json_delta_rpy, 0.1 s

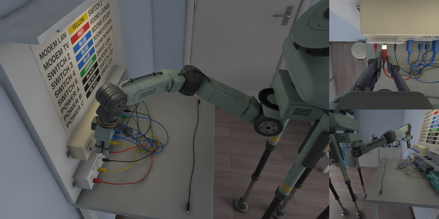R 833 258 225, 27 0 -96, 0 -100 0, 14. Base. Camera 530 758 894, 12 -74 -67, -99 -16 0

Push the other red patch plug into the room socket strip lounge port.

{"arm": {"position": {"x": 3.3, "y": -0.1, "z": 0.2}, "grip": 0.00}}
